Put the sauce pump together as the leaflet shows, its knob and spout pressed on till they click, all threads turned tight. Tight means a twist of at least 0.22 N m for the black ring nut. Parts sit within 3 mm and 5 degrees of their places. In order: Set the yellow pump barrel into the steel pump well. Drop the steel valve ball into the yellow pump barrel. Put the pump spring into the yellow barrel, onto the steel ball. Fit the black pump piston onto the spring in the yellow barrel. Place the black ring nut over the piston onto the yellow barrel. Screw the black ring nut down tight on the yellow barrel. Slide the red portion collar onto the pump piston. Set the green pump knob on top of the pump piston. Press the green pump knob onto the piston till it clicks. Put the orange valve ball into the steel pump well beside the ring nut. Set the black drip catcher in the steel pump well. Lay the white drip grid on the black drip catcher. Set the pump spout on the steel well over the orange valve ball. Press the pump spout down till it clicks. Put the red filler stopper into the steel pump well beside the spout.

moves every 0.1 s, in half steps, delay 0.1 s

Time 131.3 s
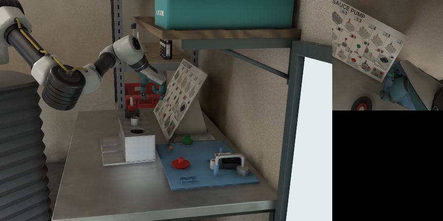C517 R491586564489596526599508514027t515517624i515576625m507544574r490540566l478540559e432551477

R535548462516534515500t500502500i500497500
R538548465518530517500t500503500
R544550468518528519500t500505500
R554552474524520517500t500508499i501492499r500500499
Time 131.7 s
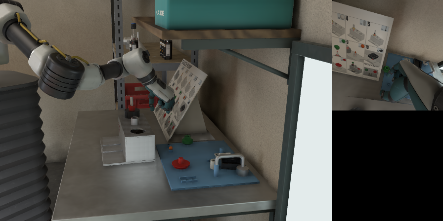C517 R499596557484590540598520494025t515518625i515574625m507544574r490540566l478540559e433545473

R563548480530510514500t500501500i500499500r499500500
R564538484532498507500t500501500i500501500r499500500
R559526487533488499500t500498500r500500501
R549516489530480489500
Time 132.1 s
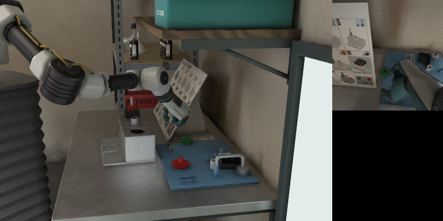C517 R511605554478578559596528499022t515521624i515573625m507544574r490540566l478540559e433550476

R541508491530478485500
R535506490527478484500
R531506491527478482500
R526512496526478480500
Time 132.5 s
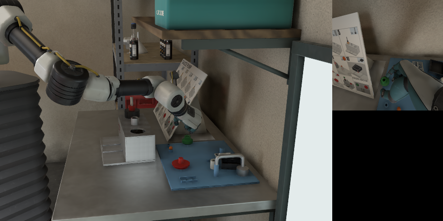C517 R520607552475567570597516519023t515520624i515573625m507544574r490540566l478540559e435551481

R521518502524478480500
R513524512521482481500
R505530522514488487500
R496526519507494492500
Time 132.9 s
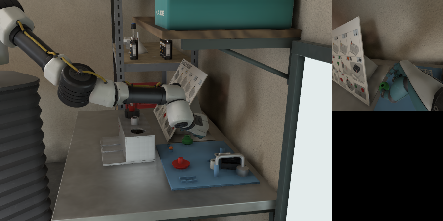C517 R523612554474559576595502531023t515520624i515573625m507544574r490540566l478540559e439556492

hold
hold
hold
hold
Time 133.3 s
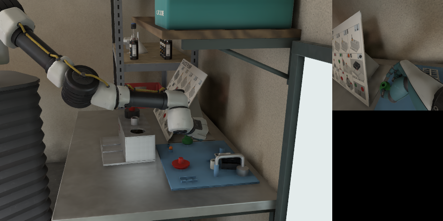C517 R523614555474559577595500532023t515520624i515573625m507544574r490540566l478540559e439557494

hold
R496494499
hold
hold
hold
